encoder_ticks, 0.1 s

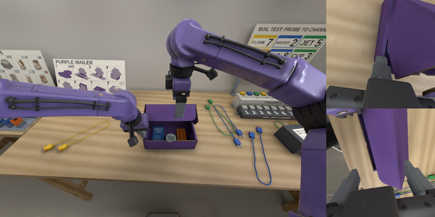R joints 122 24 87 88 -15 -127 21, 460 -53 235, -1 0 -100, 100 0 -1, 90. L joints 149 29 43 121 -39 -57 77, 437 87 90, 18 -16 -97, -2 -99 16, 0. Torso joints 652. Base. Head 0 43. Camera 133 1 523, 73 0 -68, 0 -100 0
3439,2324,3039,3045,1875,601,2286,90,3743,2382,2534,3427,1608,1400,2927,0,652,0,0,2048,2048,2536

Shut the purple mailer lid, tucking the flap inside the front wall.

3438,2319,3042,3042,1867,605,2286,90,3737,2379,2532,3425,1609,1399,2925,0,651,0,0,2048,2047,2536
